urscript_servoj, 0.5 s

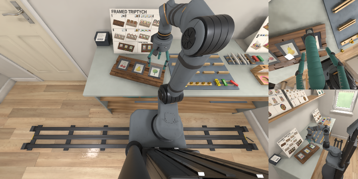R joints 6 -18 -1 109 -29 88 -27, 470 18 80, -2 -6 -100, 24 -97 6, 105. Torso joints 549. Base. Camera 4 171 564, 46 1 -89, 3 -100 0
servoj([0.1083, -0.3153, -0.0102, 1.8986, -0.5088, 1.5272, -0.4661])
rq_move(46)
set_torso([0.549])
set_base([0.000, 0.000, 0.0000])

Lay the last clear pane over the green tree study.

servoj([0.1088, -0.3134, 0.0022, 1.9223, -0.4934, 1.4912, -0.4534])
rq_move(52)
